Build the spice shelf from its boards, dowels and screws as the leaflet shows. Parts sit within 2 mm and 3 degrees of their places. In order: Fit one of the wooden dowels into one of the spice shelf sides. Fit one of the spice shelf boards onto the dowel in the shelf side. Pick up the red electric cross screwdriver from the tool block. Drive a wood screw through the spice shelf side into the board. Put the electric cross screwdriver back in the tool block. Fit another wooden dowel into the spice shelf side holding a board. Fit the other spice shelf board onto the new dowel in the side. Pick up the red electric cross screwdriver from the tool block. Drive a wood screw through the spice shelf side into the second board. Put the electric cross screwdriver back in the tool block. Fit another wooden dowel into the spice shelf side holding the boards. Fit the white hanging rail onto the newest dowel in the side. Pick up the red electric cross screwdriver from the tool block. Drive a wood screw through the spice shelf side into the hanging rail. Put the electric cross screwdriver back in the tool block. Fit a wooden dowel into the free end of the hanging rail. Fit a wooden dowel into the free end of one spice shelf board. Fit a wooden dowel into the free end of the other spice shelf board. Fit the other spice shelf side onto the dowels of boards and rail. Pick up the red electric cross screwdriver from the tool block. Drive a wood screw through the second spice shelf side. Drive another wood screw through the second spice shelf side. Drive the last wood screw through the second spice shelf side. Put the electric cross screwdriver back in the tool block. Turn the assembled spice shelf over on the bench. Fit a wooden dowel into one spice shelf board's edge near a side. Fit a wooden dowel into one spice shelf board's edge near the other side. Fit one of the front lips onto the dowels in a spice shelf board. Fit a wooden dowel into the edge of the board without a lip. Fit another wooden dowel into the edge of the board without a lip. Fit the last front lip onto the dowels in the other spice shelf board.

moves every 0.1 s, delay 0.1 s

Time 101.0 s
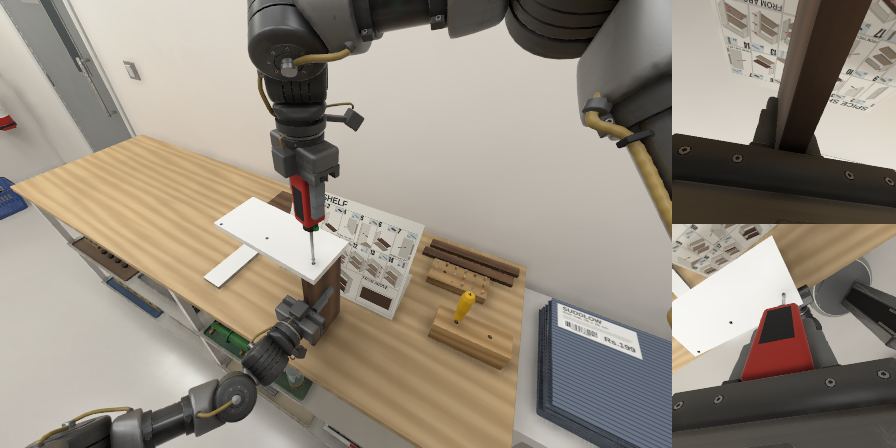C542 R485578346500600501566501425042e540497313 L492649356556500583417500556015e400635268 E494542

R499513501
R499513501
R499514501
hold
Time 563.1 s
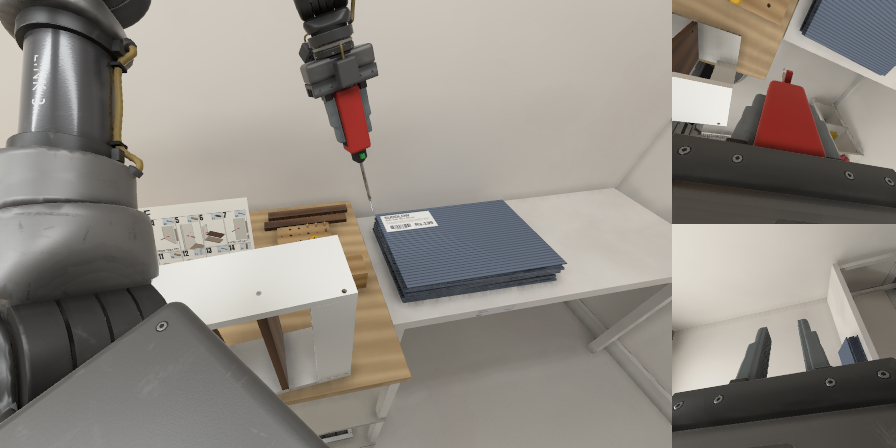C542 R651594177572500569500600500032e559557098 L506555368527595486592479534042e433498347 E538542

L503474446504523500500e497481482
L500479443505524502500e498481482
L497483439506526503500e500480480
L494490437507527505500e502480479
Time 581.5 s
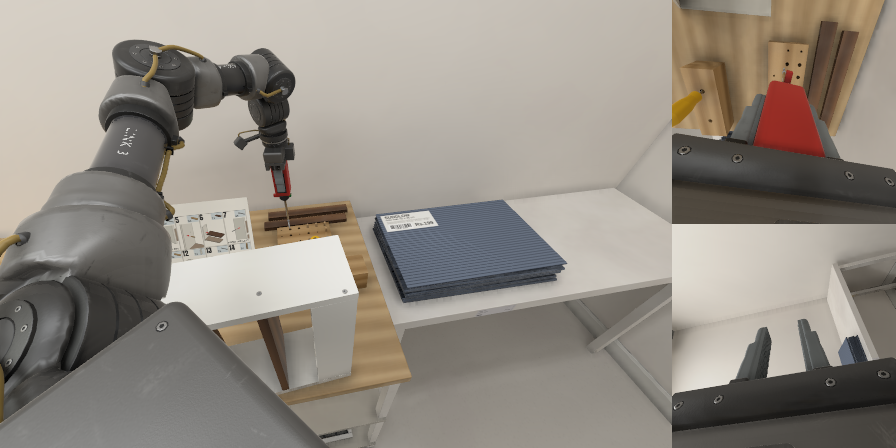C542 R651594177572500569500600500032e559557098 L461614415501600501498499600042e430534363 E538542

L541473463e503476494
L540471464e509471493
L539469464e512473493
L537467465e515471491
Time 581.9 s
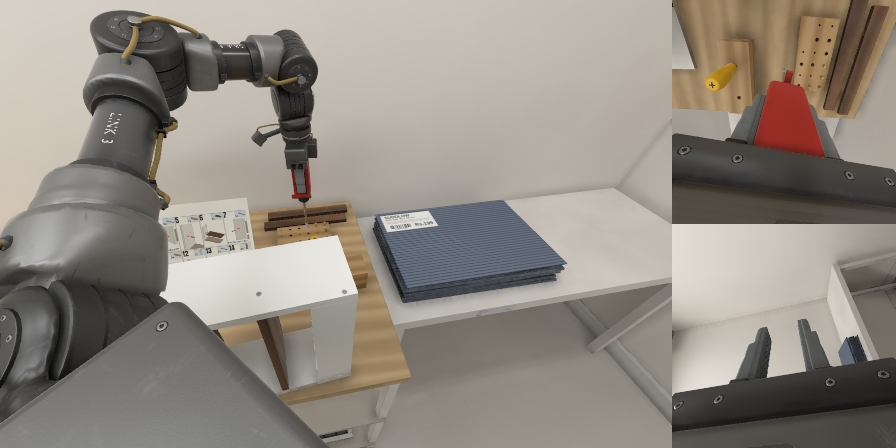C542 R651594177572500569500600500032e559557098 L477604400502600501498499600042e430525361 E538542

L537465465e518469490
L536464466e520465487
L535462467e521465485
L533461467e521467484
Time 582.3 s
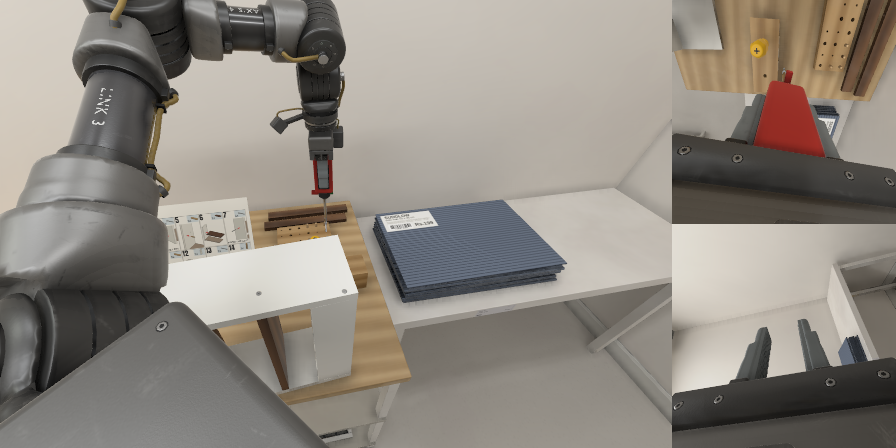C542 R651594177572500569500600500032e559557098 L492590387502600501498499600042e437513357 E538542

L532460467e522465481
L531459468e522466479
L530457468e522466475
L529457467e522467473
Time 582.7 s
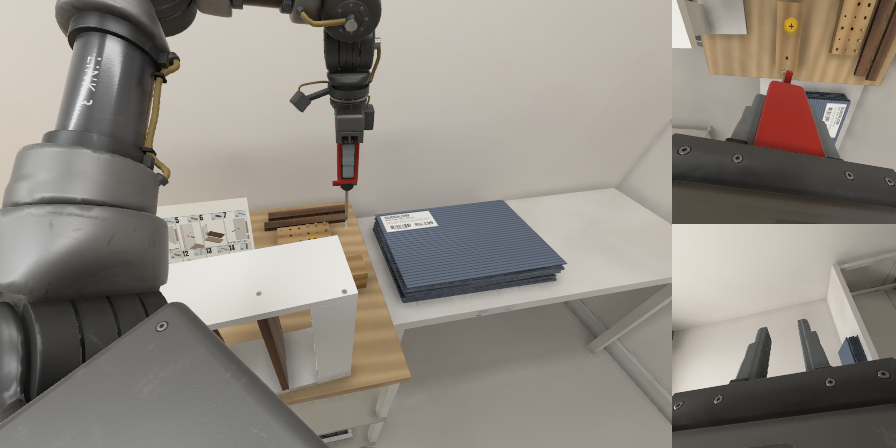C542 R651594177572500569500600500032e559557098 L505574374502600501498499600042e445499349 E538542

L528456467e521469472
L526456467e520472472
L524456466e519470466
L522457465e518470463
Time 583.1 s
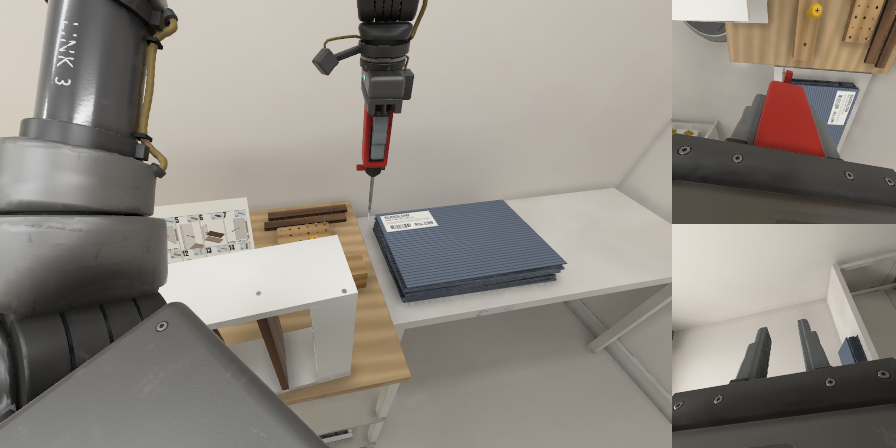C542 R651594177572500569500600500032e559557098 L516557361502600500497500600042e454487339 E538542

L519457464
L518457462e515475461
L516458461e513476458
L512462463e511480460
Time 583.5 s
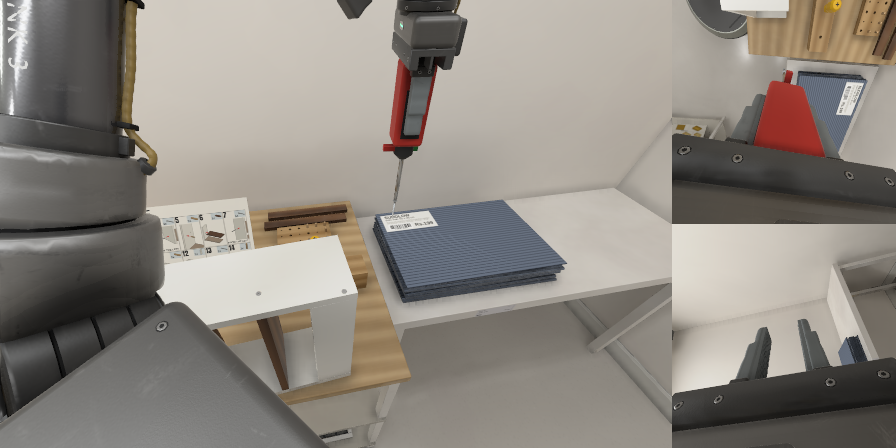C542 R651594177572500569500600500032e559557098 L524538344502600500497500600042e462473319 E538542

L508471470e508486470
L505481480e505492480
L502491491e503496490
hold
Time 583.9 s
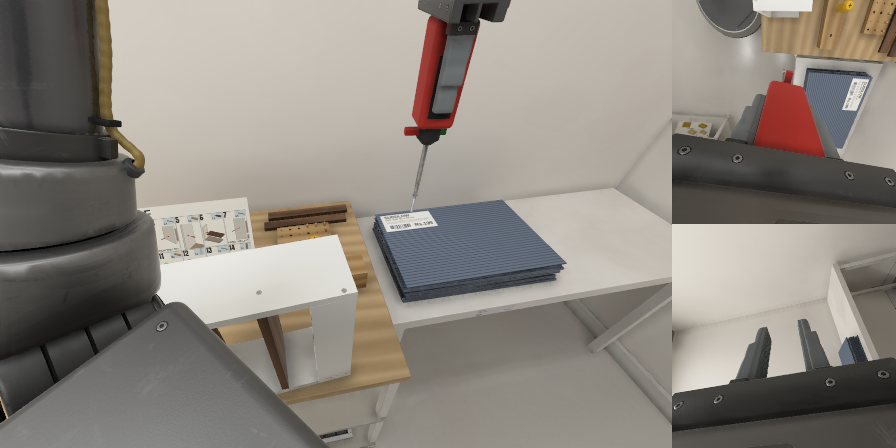C542 R651594177572500569500600500032e559557099 L527529335502600501498500600042e465469311 E538542

hold
L500499500
hold
B499500503
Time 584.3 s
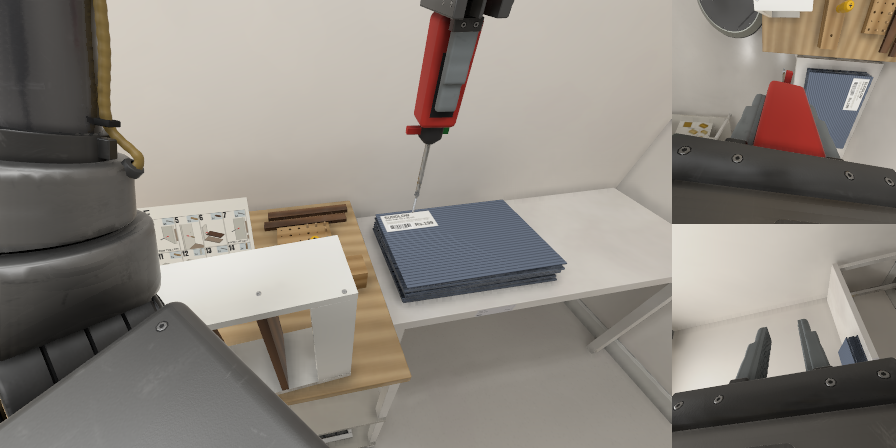C542 R651594177572500569500600500032e559557098 L527529335502600500498500600042e465469310 E538542

B497500511
B493500523
R499499501 L497499500 B489500536
B486499547
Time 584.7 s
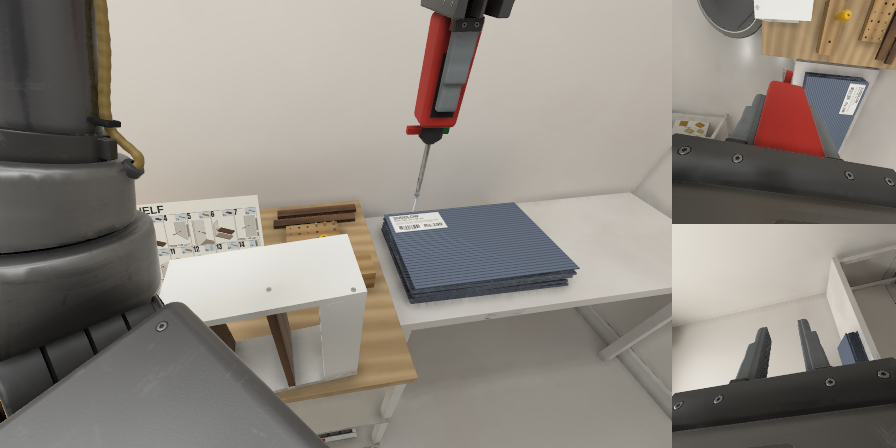C542 R651595177572500569500600500032e558557098 L527529335501600500497500600042e464469310 E538542

R498499500 L496498499 B483499557
R499499500 B481499564
B479499570
R500500500 B478498575
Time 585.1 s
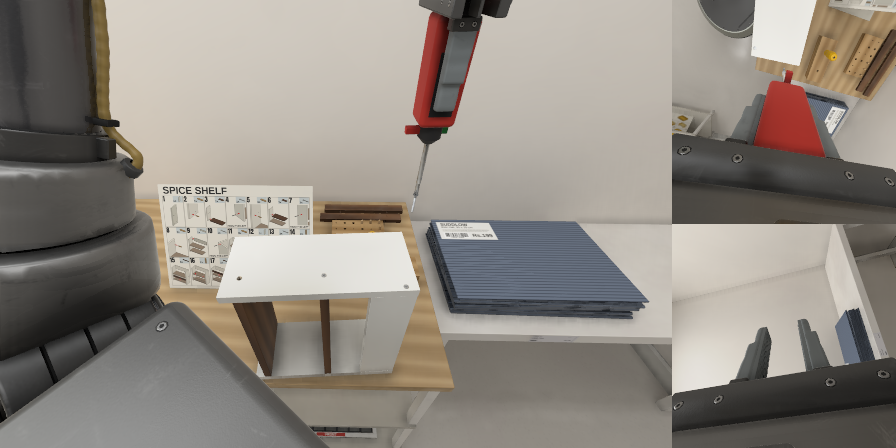C542 R651594177572500569500600500032e557557097 L527529335502600500497500600042e468469312 E538542

B477498577
B477498576
L499499500 B477498574
B479498570
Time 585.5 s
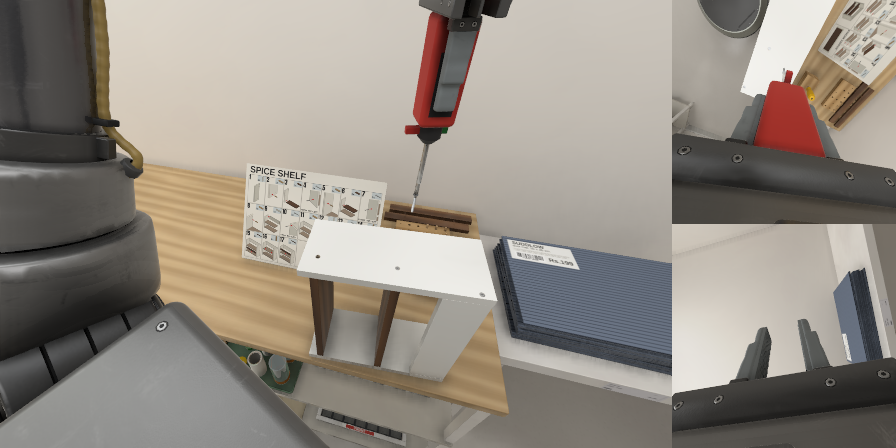C542 R651594177572500569500600500032e560557098 L527529335502600500498500600042e465469310 E538542

B481499564
L501499499 B483499555
B485499548
L501499499 B489499538
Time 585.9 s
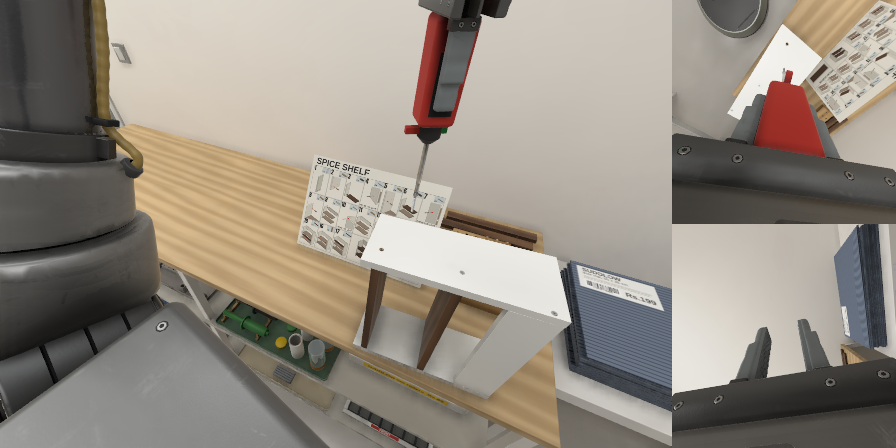C542 R651594177572500569500600500032e559557098 L527529335502600500498500600042e464469310 E538542

R500500499 B493500525
B496500513
R501501498 L503500500
hold
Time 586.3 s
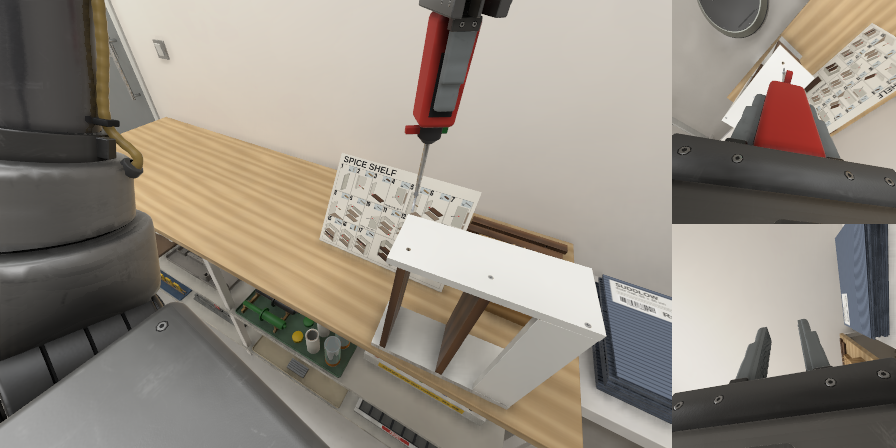C542 R651594177572500569500600500032e559557098 L527529335502600500498500600042e465469310 E538542

hold
hold
R499499500
hold
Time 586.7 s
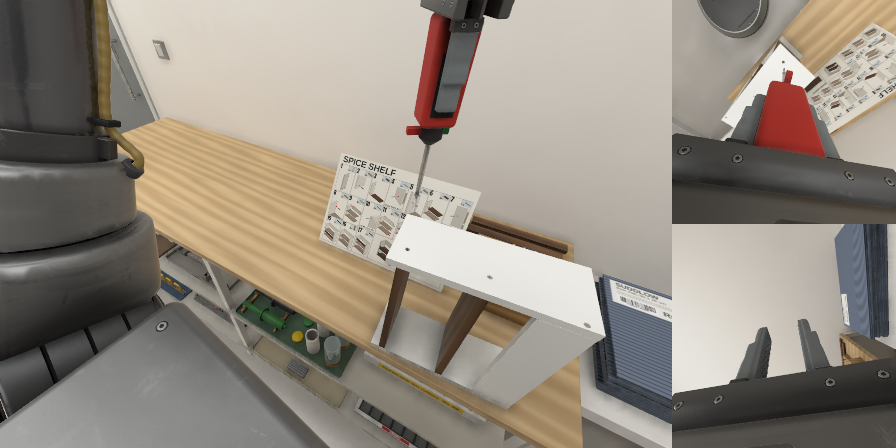C542 R651595177572500569500600500032e559557098 L527529335502600500498500600042e465469310 E538542

hold
R500500500
hold
hold
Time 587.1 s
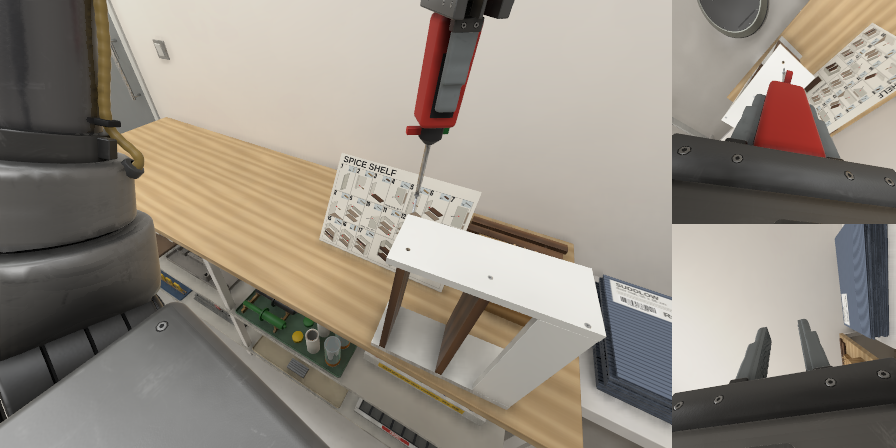C542 R651594177572500569500600500032e559557098 L527529335502600500498500600042e465469310 E538542

L499500500
L500507500
L501515500
L502526501
L502533502500501500500
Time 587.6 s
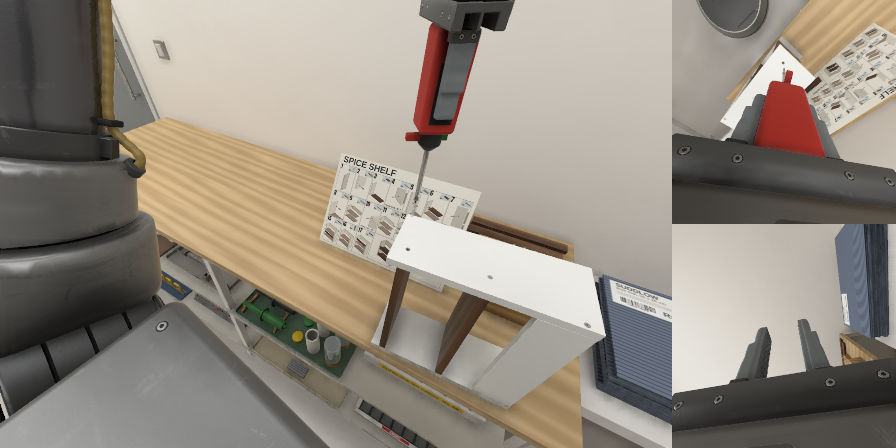C542 R651594177572500569500600500032e559557098 L527534335502600500497500600042e463472316 E538542

L502531501
L502523500
L501511500
hold
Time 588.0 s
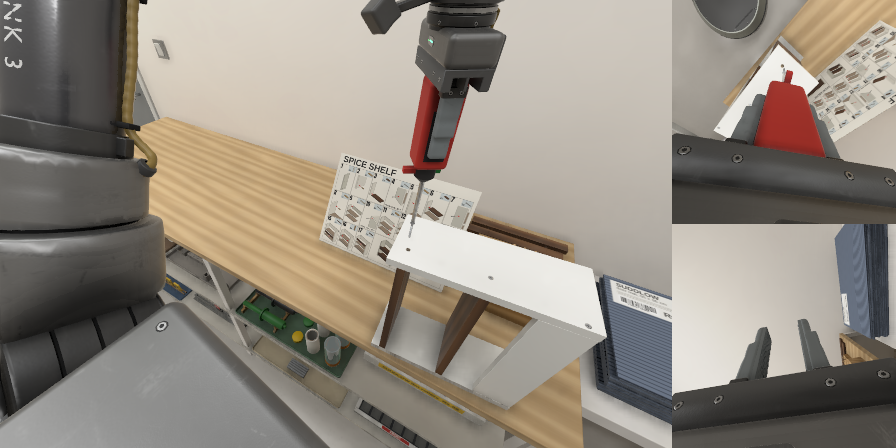C542 R651594177572500569500600500032e559557098 L528545335502600500498500600042e463476323 E538542

hold
hold
hold
L500501499
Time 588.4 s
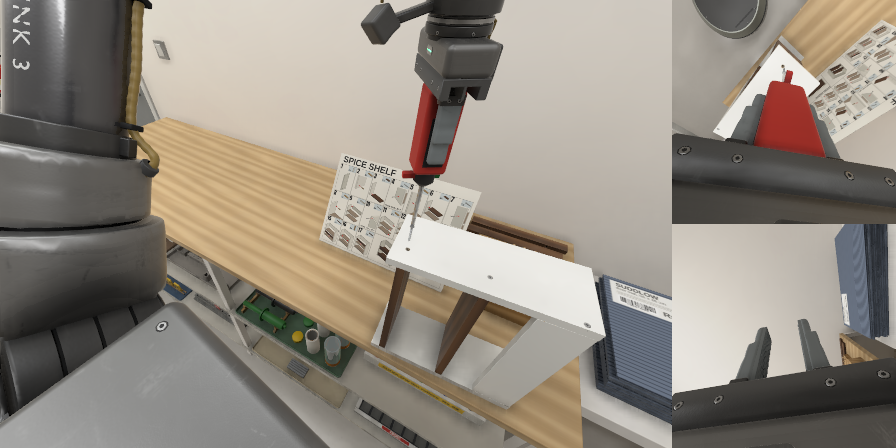C542 R651594177572500569500600500032e559557098 L528546335502600500498500600042e463476324 E538542

L500503498
L500505497
L500507498
L500508499
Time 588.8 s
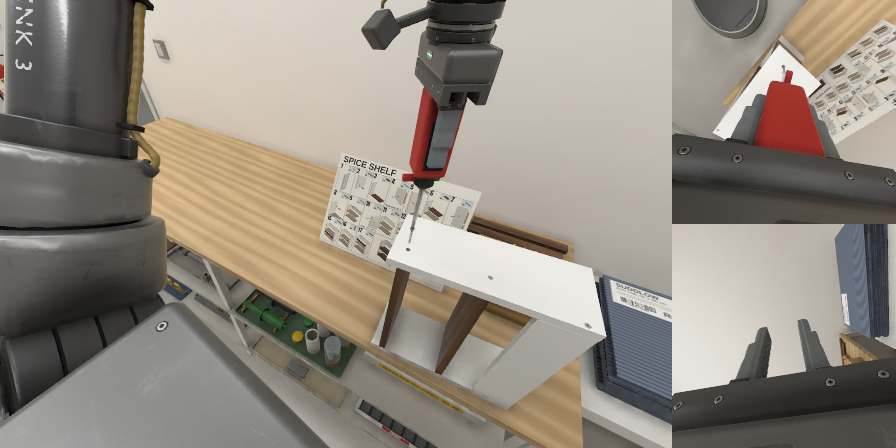C542 R651594177572500569500600500032e559557098 L529547334502600500498500600042e463477325 E538542

L500509500
L500510500e500502503
L500510500
L500508499
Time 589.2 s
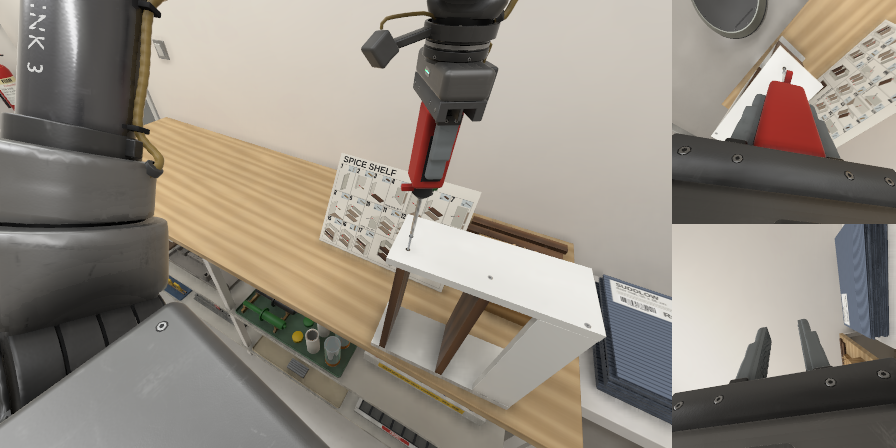C542 R651594177572500569500600500032e559557098 L529551334502600500498500600042e463478327 E538542

L499505499
L499503500
L500500500
L500499500
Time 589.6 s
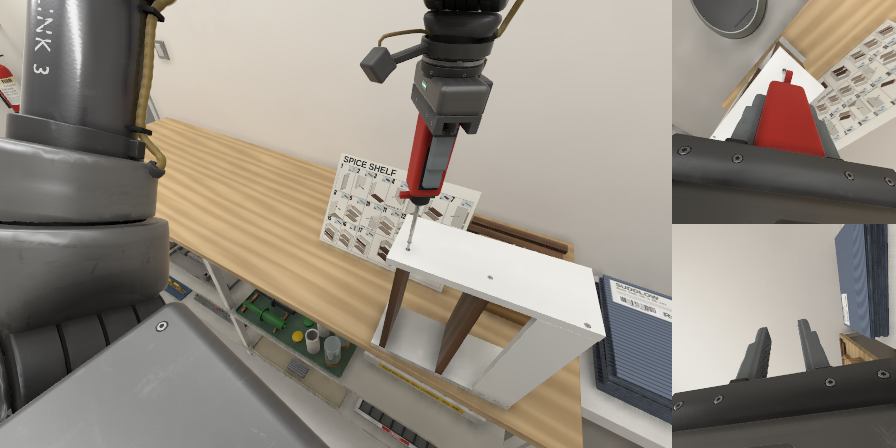C542 R651594177572500569500600500032e559557098 L529554334502600500498500600042e463479329 E538542

hold
hold
L500500499
L500503500
L499506500
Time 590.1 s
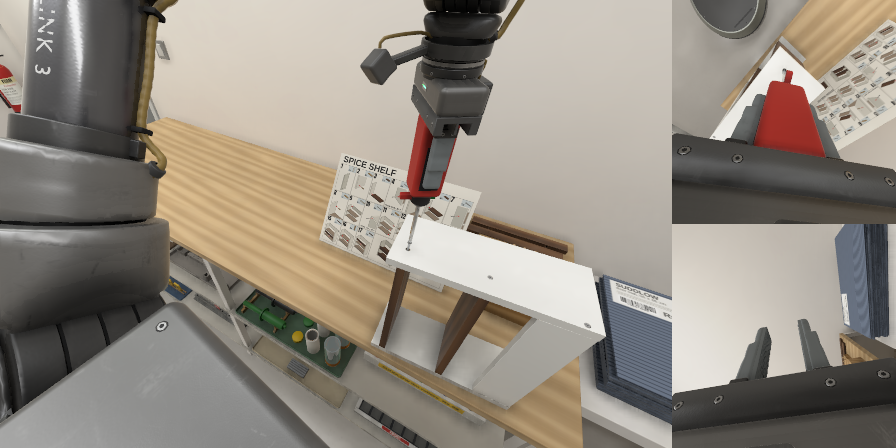C542 R651594177572500569500600500032e559557098 L529555334502600500498500600042e463480329 E538542

L499507500
hold
hold
hold
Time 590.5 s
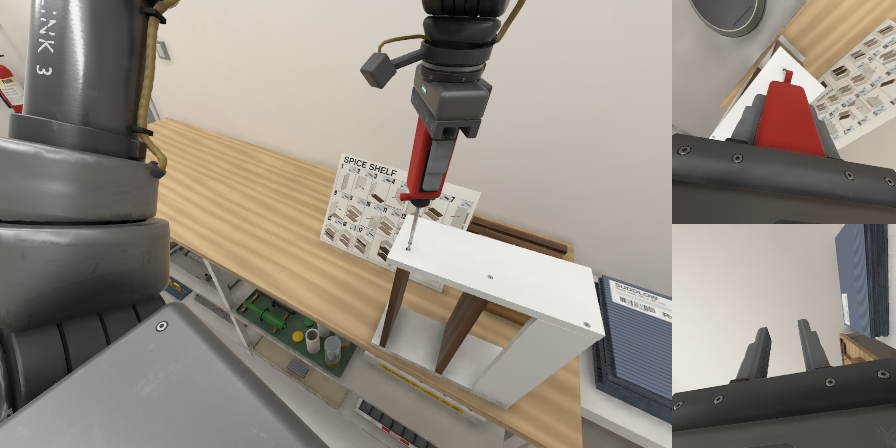C542 R651595177572500569500600500032e559557099 L529555334502600501498499600042e463480330 E538542

hold
hold
hold
hold
